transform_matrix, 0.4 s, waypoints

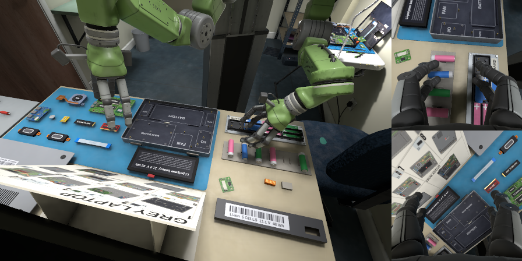R 333 -518 1028, 17 -21 -96, -94 -34 -9, 126, tips 18 -74 147, 18 74 147, -18 74 147, -18 -74 147. L 382 -136 884, -22 -53 -82, -93 38 0, 68, tips 18 43 147, 18 -42 147, -18 -42 147, -18 42 147. Base. Camera 710 -392 1337, -63 15 -76, 23 97 1
right matrix: 0.309 -0.936 0.170 0.333 -0.915 -0.341 -0.213 -0.518 0.258 -0.090 -0.962 1.028; gripper: 0.126; thumb: 0.018 -0.074 0.147; index: 0.018 0.074 0.147; middle: -0.018 0.074 0.147; ring: -0.018 -0.074 0.147
left matrix: -0.308 -0.926 -0.220 0.382 -0.757 0.378 -0.532 -0.136 0.576 0.003 -0.818 0.884; gripper: 0.068; thumb: 0.018 0.043 0.147; index: 0.018 -0.042 0.147; middle: -0.018 -0.042 0.147; ring: -0.018 0.042 0.147
base: 0.000 0.000 0.000

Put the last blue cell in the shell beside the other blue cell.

right matrix: 0.309 -0.936 0.170 0.333 -0.916 -0.341 -0.212 -0.518 0.257 -0.090 -0.962 1.027
left matrix: -0.275 -0.941 -0.196 0.417 -0.761 0.338 -0.553 -0.163 0.587 -0.003 -0.809 0.886; gripper: 0.073; thumb: 0.018 0.045 0.147; index: 0.018 -0.045 0.147; middle: -0.018 -0.045 0.147; ring: -0.018 0.045 0.147
